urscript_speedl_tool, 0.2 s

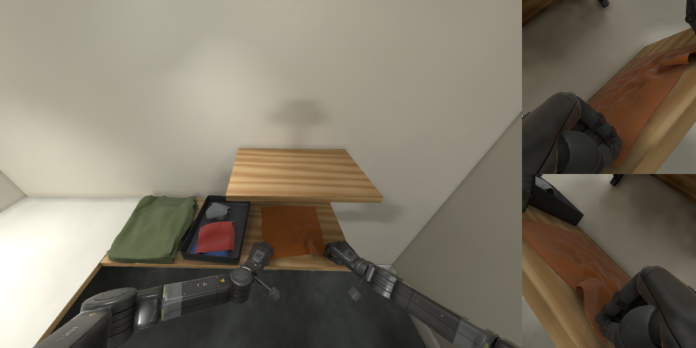R 272 693 393, -25 87 43, -43 -49 75, 0, tips 14 45 123, 22 51 126, 3 49 125, -13 47 122, -28 49 109. L 33 693 391, 22 88 43, -40 48 -78, 0, tips 15 -46 123, 22 -54 126, 4 -49 126, -12 -47 121, -28 -49 109. Base. Head 0 35. Camera 708, 0 58 81, 100 0 0

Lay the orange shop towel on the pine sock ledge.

speedl(in_tool([-0.002, -0.018, -0.030, 0.29, 0.03, 0.02]), a=5) # right
rq_move(255) # right
set_thumb([-0.005, -0.090, 0.025]) # right
set_index([0.006, 0.087, 0.025]) # right
set_middle([-0.003, 0.055, 0.011]) # right
set_ring([-0.005, 0.055, 0.005]) # right
set_little([-0.020, 0.060, 0.015]) # right
speedl(in_tool([-0.003, 0.010, -0.026, -0.22, 0.10, 0.23]), a=5) # left
rq_move(254) # left
set_thumb([-0.004, 0.094, 0.025]) # left
set_index([0.006, -0.084, 0.020]) # left
set_middle([-0.002, -0.058, 0.014]) # left
set_ring([-0.010, -0.065, 0.010]) # left
set_little([-0.015, -0.068, 0.015]) # left
set_base([0.000, 0.000, 0.00])
set_head([0.00, 0.00])
